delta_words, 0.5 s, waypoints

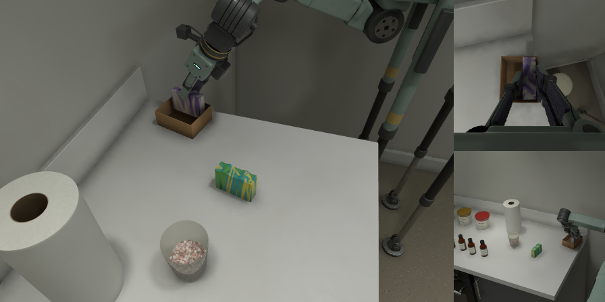R -100 458 649, -45 85 27, 51 0 86, 24. Camera 548, -1 72 69, 100 2 0

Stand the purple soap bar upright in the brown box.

R down 14 away 1 close 8
